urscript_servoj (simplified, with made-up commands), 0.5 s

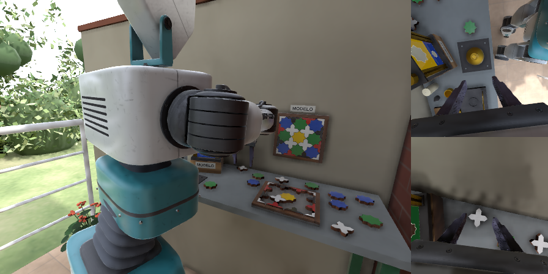R joints 85 -14 -92 37 -102 70 -148, 622 103 44, 29 11 -95, 36 -93 0, 71. L joints 101 71 -77 135 110 -104 -5, 298 267 190, 0 0 -100, -95 -30 0, 70. Torso joints 379. Base. Camera -179 -454 390, 67 71 -22, 73 -69 2
right: servoj([1.4800, -0.2421, -1.6109, 0.6479, -1.7734, 1.2182, -2.5846])
right: rq_move(114)
left: servoj([1.7705, 1.2329, -1.3496, 2.3580, 1.9140, -1.8072, -0.0878])
left: rq_move(116)
set_torso([0.379])
set_base([0.000, 0.000, 0.0000])

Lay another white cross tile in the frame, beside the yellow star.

right: servoj([1.4706, -0.2845, -1.6145, 0.5764, -1.7819, 1.1870, -2.6114])
left: servoj([1.7699, 1.2345, -1.3493, 2.3577, 1.9145, -1.8060, -0.0896])
set_base([0.000, 0.000, 0.0001])
